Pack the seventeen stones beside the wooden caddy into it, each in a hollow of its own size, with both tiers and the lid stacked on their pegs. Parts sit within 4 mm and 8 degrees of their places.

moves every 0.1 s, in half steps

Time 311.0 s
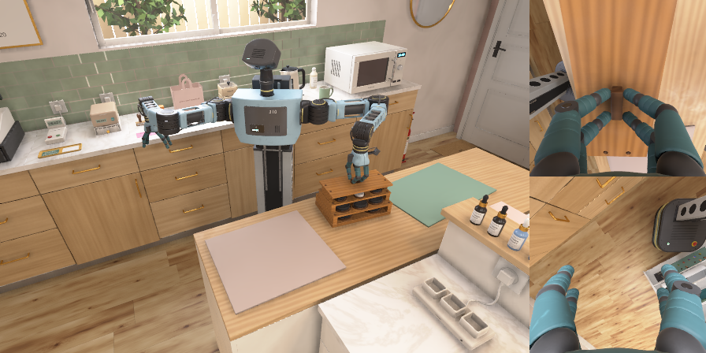C533 R353687623500600500599500485112t519434631i519566631m481566631r481434631e396630560 L592689531500600502528502404016t519515631i519483631m481483631r481515631e627637598

hold
Li500499500m500499500r500501500
hold
L500492503t500505500i500496500m500496500r500506500
L500478503i500496500m500496500
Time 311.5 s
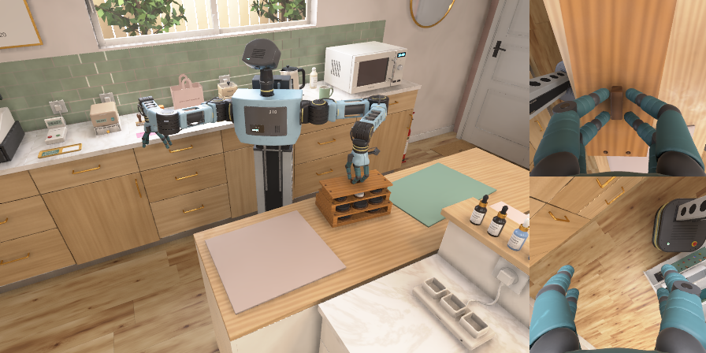C533 R353687623500600500599500485112t519434631i519566631m481566631r481434631e396630560 L592689531500600502528502404023t519519631i519480631m481480631r481519631e627637598

L506458506t500511500i500489500m500489500r500512500
L513438510t500521500i500479500m500479500r500522500
L533432524t500520500i500480500m500480500r500520500
L560442542t500513500r500514500e493506555
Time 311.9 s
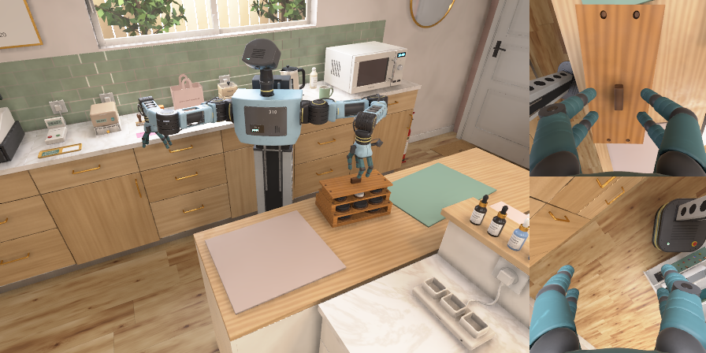C533 R353687623500600500599500485112t519434631i519566631m481566631r481434631e396630560 L595679533500600501528501404063t519540631i519461632m481462631r481538631e626636600

L590456560e485500592
L611466576500500500500m500497500r500503500e473480613
L619470581e463460615
L618470580499500499500e457456601
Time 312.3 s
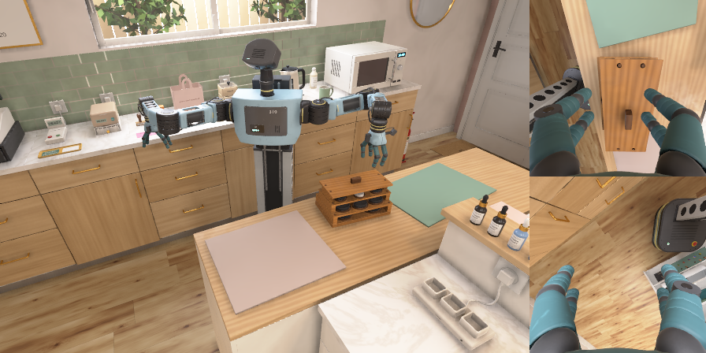C533 R353687623500600500599500485112t519434631i519566631m481566631r481434631e396630560 L613673545499600501528501404069t519543631i519458631m481457631r481542631e622634617

L604472569
L581478555
L555486538
L534494522
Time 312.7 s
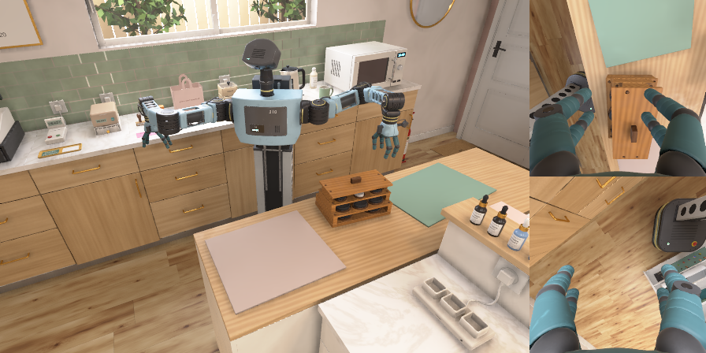C533 R353687623500600500599500485112t519434631i519566631m481566631r481434631e396630560 L626670554499600500528500404069t519543631i519458631m481457631r481543631e617631628

R500500500 L517496511
hold
hold
hold
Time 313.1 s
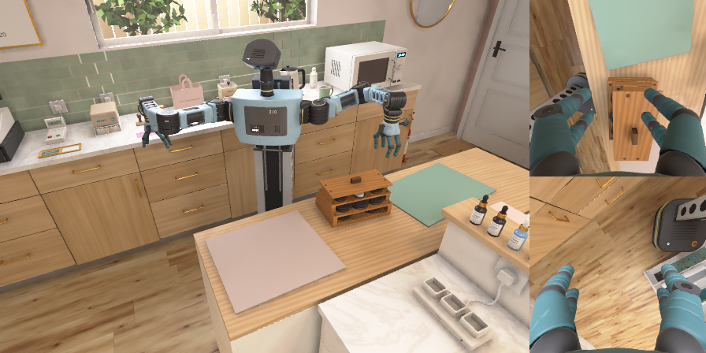C533 R353687623500600500599500485112t519434631i519566631m481566631r481434631e396630560 L627669555500600500528500404069t519543631i519458631m481457631r481543631e616630629

hold
hold
hold
hold
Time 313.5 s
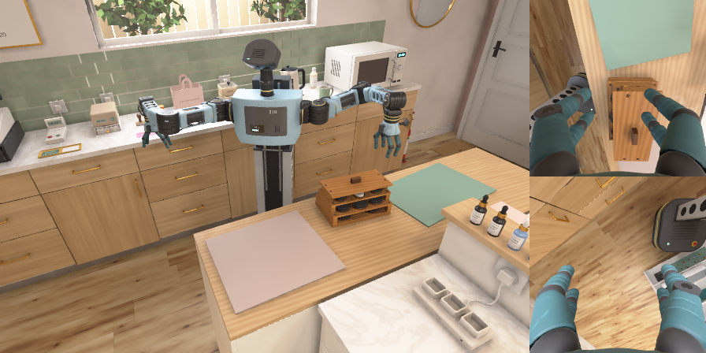C533 R353687623500600500599500485112t519434631i519566631m481566631r481434631e396630560 L627669555500600500528500404069t519543631i519458631m481457631r481543631e616630629

hold
hold
hold
hold
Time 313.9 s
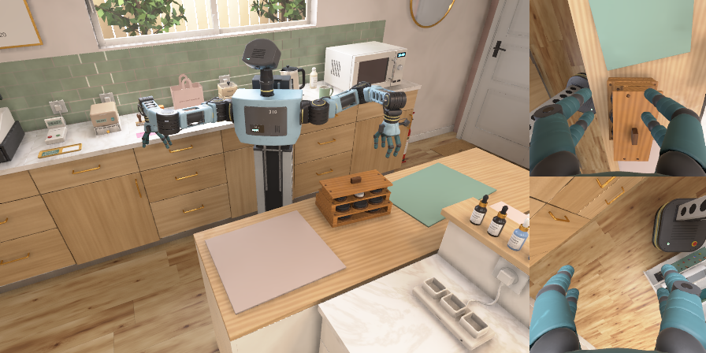C533 R353687623500600500599500485112t519434631i519566631m481566631r481434631e396630560 L627669555500600500528500404069t519543631i519458631m481457631r481543631e616630629

done
